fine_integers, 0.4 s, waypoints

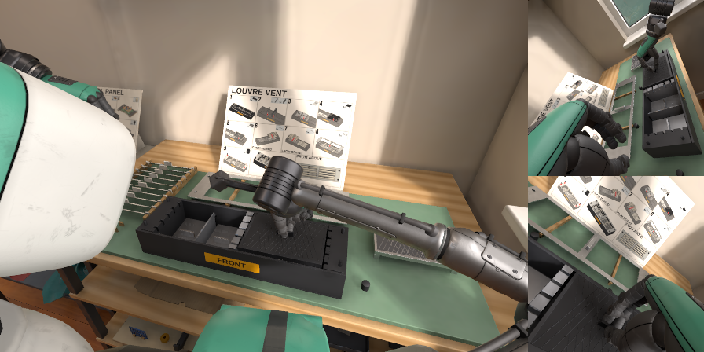R 458 -195 102, 7 -1 -100, 98 -18 7, 0, tips 15 39 124, 24 52 125, 7 53 125, -10 42 56, -22 42 51. L 513 202 266, 5 -20 -98, -26 94 -20, 14, tips 15 -32 124, 24 -61 126, 7 -61 125, -10 -40 66, -21 -39 59. Base. Camera 24 -216 499, 84 12 -52, 14 -99 -1
45820,-19503,10236,23739,19788,736,0,1512,3868,12391,2408,5247,12547,689,5328,12474,-967,4217,5615,-2209,4210,5083,51347,20195,26646,-4133,30751,-3163,1379,1506,-3239,12434,2351,-6141,12565,660,-6096,12547,-1019,-4014,6590,-2115,-3881,5928,0,0,0

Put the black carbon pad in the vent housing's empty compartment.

45734,-19674,9169,23730,19795,739,0,1716,5298,11917,2204,4498,12258,611,4725,12175,-975,4232,5607,-2180,4213,5070,51317,20193,26635,-4132,30751,-3161,1393,1505,-3224,12437,2350,-6146,12565,658,-6090,12549,-1030,-4081,6520,-2077,-3887,5930,-1,3,0
